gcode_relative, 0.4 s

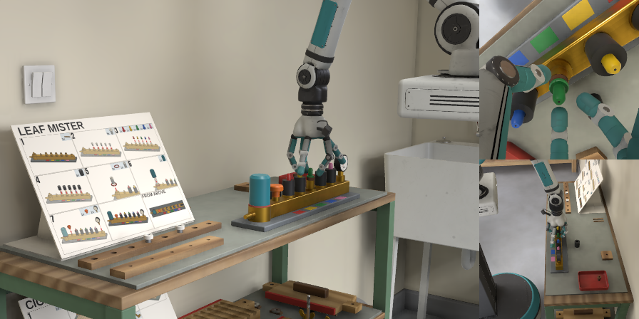R 467 -124 115, 0 0 -100, 98 -19 0, 37, tips 0 -26 147, 113 -36 129, 16 22 147, -15 21 147, -112 -37 129. Camera -163 1670 441, 42 -89 -16, -90 -43 1

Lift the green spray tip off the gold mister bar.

G91 G1 X0.0 Y0.0 Z0.0 A0.0 B0.0 C0.0 S23.6
M100 (thumb) 0.0 8.0 -0.1
M100 (middle) -4.2 -4.5 -0.2
M100 (ring) 3.5 -5.8 0.8
